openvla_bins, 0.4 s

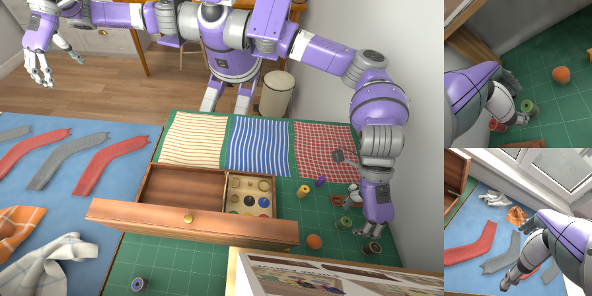R -442 -216 580, 0 59 81, -36 76 -55, 96, tips 15 -12 123, 21 106 124, 4 106 125, -13 107 122. L 345 184 542, 1 59 81, -15 -80 58, 46, tips 15 -17 124, 23 -78 126, 6 -78 126, -10 -40 66. Base. Camera 1379, 0 -59 -81

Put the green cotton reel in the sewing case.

128 128 128 128 128 128 255 128 128 128 128 128 128 128 128 128 128 128 128 127 139 144 128 128 128 109 128 131 128 129 128 128 129 128 128 128 129 129 128 128 128
